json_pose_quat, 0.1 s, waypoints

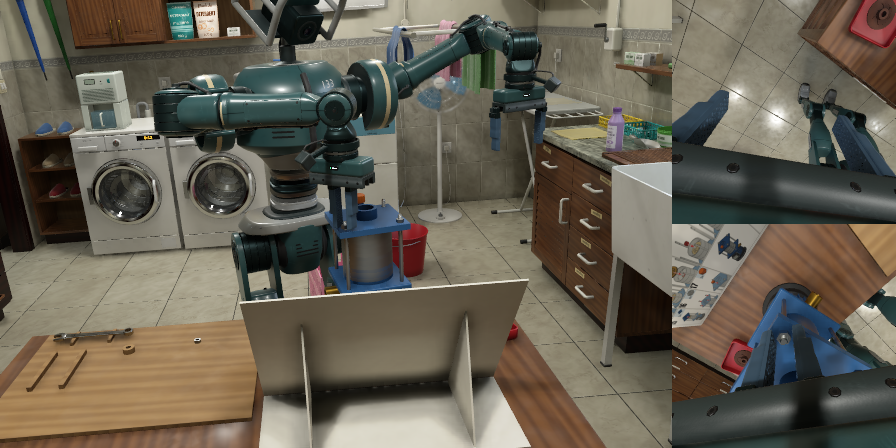R 517 -89 1107, 0 1 -100, -83 -55 0, 19. L 395 406 1168, 0 0 -100, 0 -100 0, 110. Base. Camera 1474 -508 1463, -87 37 -33, 41 91 -6
{"right": {"position": [0.517, -0.089, 1.107], "rotation": [0.002, -0.882, 0.472, 0.003], "gripper": 0.019}, "left": {"position": [0.395, 0.406, 1.168], "rotation": [0.001, 1.000, 0.000, 0.000], "gripper": 0.110}, "base": [0.000, 0.000, 0.000]}

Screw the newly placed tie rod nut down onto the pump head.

{"right": {"rotation": [0.001, -0.969, 0.249, 0.003]}, "left": {"position": [0.395, 0.405, 1.168]}}
